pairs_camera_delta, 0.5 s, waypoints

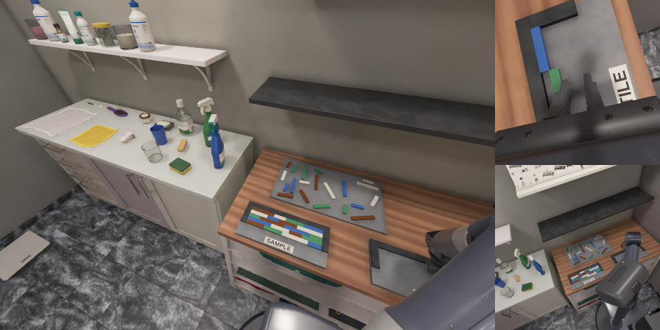R 642 379 590, 49 75 44, -38 63 -67, 22. Base. Camera 1535, 0 -73 -68

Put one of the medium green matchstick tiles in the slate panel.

position x=+8 y=-9 z=+14 rotation rx=-0.1 ry=-0.2 rz=+0.2
